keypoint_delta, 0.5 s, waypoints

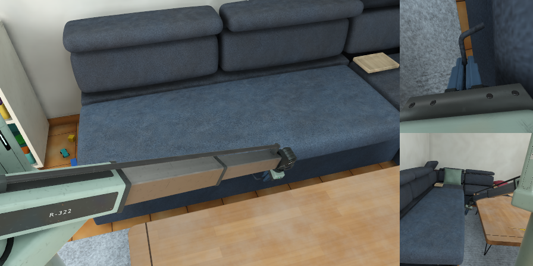R 308 1217 939, -24 95 22, -25 -28 93, 8. Camera 1485, -1 70 72, 100 1 0

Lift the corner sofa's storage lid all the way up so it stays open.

R500383500506502482510510469
